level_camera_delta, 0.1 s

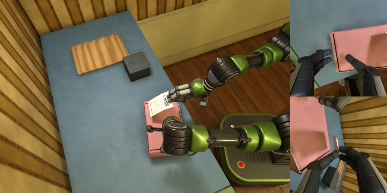R 85 743 437, -91 40 -12, -40 -92 -5, 0, tips 0 -7 145, 12 8 146, -12 7 146. L 55 791 273, -11 99 -1, 14 2 99, 34, tips 0 26 146, 12 -25 146, -12 -25 146. Base. Camera 921, -3 86 52, 100 3 0

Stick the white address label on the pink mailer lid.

R504505448501504498501t500503499i500499500m500498499 L500500500500500500501t500500500i500500500m500500500 B500500500
